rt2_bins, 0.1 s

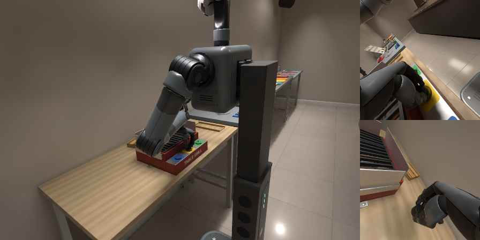R 558 -395 168, 0 0 -100, 83 56 0, 21, tips 17 28 123, 25 65 125, 6 66 124, -14 43 57. L 297 -91 105, 0 0 -100, 18 98 0, 18, tips 16 -28 123, 25 -62 125, 6 -64 124, -13 -42 58. Base. Camera -323 809 656, 57 -75 -33, -81 -58 -6

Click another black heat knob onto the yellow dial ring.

0 128 128 128 128 128 128 240 128 128 128 128 128 128 128 128 128 128 128 128 128 128 125 128 128 128 245 128 128 128 128 128 128 128 128 128 128 128 128 128 128 128
